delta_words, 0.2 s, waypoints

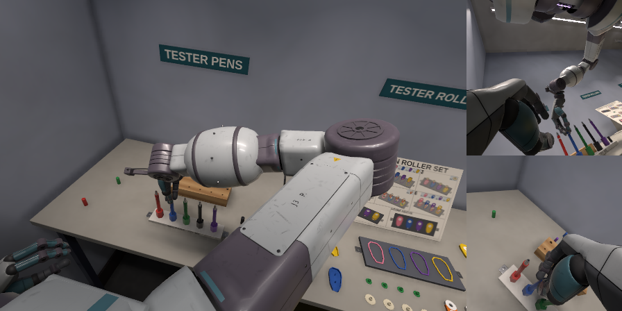R -170 615 551, -1 99 -11, -2 11 99, 1, tips 22 46 153, 34 68 154, 9 67 154. L -417 632 323, 74 26 62, -20 96 -17, 30, tips 22 -33 154, 30 -83 155, 6 -84 154. Base. Camera 1598, 5 60 80, 100 -8 0

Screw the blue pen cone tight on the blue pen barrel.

R left 3 away 1 cw 26 tipright 1 close 1t502514495i499493498m499493497 L right 0 open 1t500500500i500500500m500500500 B500499500
